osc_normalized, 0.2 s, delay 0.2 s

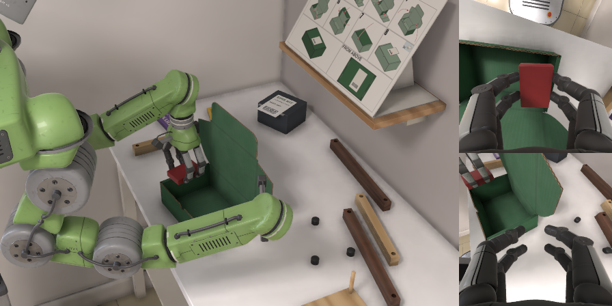R 504 -234 141, 38 63 -67, 87 -50 2, 30, tips 18 -24 147, 18 23 146, -18 23 147, -18 -23 146. L 457 40 123, 0 1 -100, -11 99 1, 47, tips 18 32 146, 18 -32 146, -18 -32 146, -18 32 146. Base. Camera -147 -1102 1125, 44 67 -59, 84 -55 0

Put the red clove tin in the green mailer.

[0.001, -0.003, -0.001, 0.000, 0.000, 0.000, 0.52, 0.000, 0.000, 0.000, 0.000, 0.000, 0.000, 0.000, 0.000, 0.000, 0.000, 0.000, 0.000, 0.038, -0.136, -0.049, 0.005, 0.009, -0.046, 0.49, 0.000, 0.000, 0.000, 0.000, 0.000, 0.000, 0.000, 0.000, 0.000, 0.000, 0.000, 0.000, 0.000, 0.000, 0.000]
